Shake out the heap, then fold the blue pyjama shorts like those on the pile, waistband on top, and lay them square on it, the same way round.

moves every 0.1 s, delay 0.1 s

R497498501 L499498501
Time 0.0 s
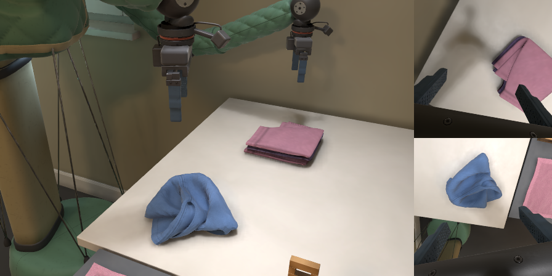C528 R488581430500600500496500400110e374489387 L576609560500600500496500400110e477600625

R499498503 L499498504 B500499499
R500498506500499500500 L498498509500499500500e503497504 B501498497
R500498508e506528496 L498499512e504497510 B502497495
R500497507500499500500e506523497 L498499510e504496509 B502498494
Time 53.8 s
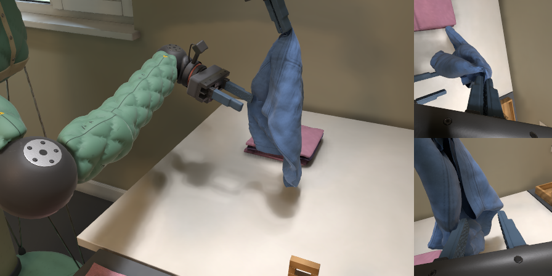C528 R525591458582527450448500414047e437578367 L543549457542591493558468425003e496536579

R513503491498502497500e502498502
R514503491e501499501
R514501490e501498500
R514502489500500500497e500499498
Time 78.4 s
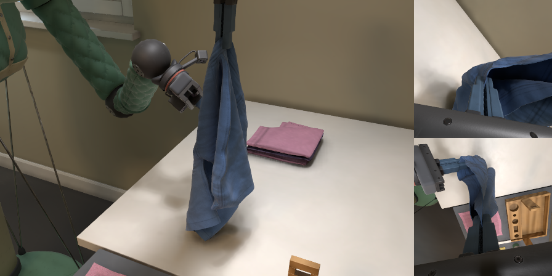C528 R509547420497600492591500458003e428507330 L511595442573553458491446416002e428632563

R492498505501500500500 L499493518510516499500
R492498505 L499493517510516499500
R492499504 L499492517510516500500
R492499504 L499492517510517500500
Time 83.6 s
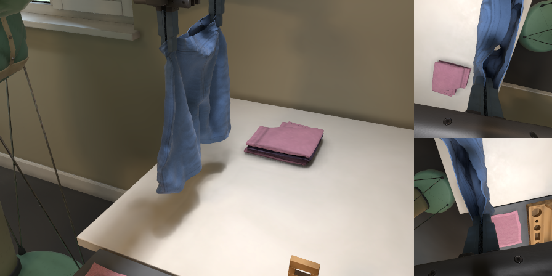C528 R484552432501600501591500458003e421512323 L507552484500600500409500541002e488531603

hold
hold
hold
hold
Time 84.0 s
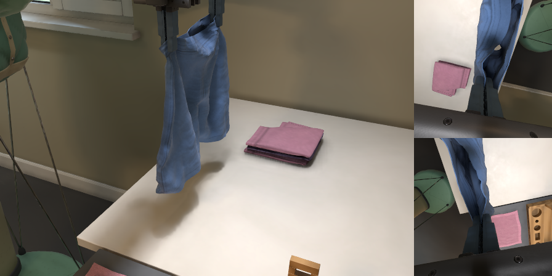C528 R484552432501600501591500458003e421512323 L507552484500600500409500541002e488531603

hold
hold
hold
hold
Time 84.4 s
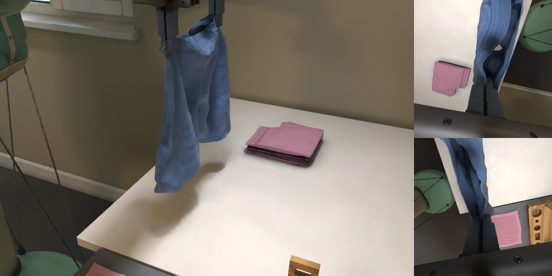C528 R484552432501600502591500458003e421512323 L507552484500600500409500541002e488531603

hold
hold
hold
hold
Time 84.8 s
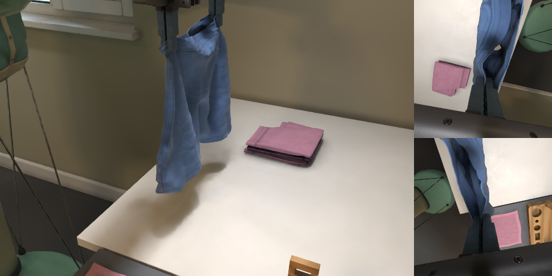C528 R484552432501600502591500458003e421512323 L507552484500600500409500541002e488531603

hold
hold
hold
hold
hold
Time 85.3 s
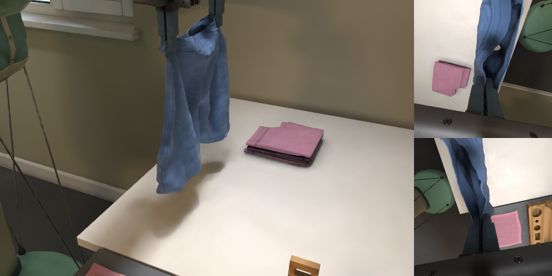C528 R484552432501600501591500458003e421512323 L507552484500600500409500541002e488531603

hold
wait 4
R497500495498506501500 L500500503500494499500e500493502
R497501495498513501500 L501501503500487500500e500483505
R497502495498516501500 L501500504500484500500e500478505
